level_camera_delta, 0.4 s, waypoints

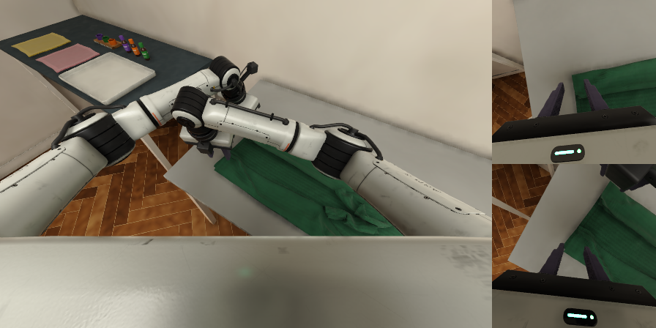R -91 462 326, 6 97 25, 98 -1 -18, 50. L 13 463 493, 25 91 33, 80 0 -60, 51. Base. Head 0 58. Camera 1350, 0 85 53, 100 0 0

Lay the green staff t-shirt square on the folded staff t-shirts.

R496501501501502501500 L500501500500499500500 B500500500
